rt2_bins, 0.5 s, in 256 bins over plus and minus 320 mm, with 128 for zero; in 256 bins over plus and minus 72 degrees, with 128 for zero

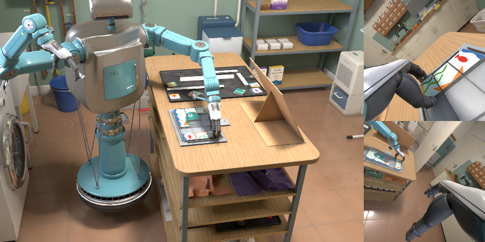R 361 -400 362, 0 0 -100, 92 38 0, 96, tips 15 -12 123, 21 106 124, 4 106 125. L 699 131 28, 9 -6 -99, -86 49 -11, 50, tips 15 -13 124, 24 -78 126, 6 -78 125. Base. Camera 1771 -1066 1050, -63 58 -52, 67 74 2

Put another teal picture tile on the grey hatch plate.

0 128 128 128 128 128 128 0 128 128 128 128 128 128 128 128 128 128 128 128 128 128 128 109 127 133 128 128 124 128 128 125 128 128 128 128
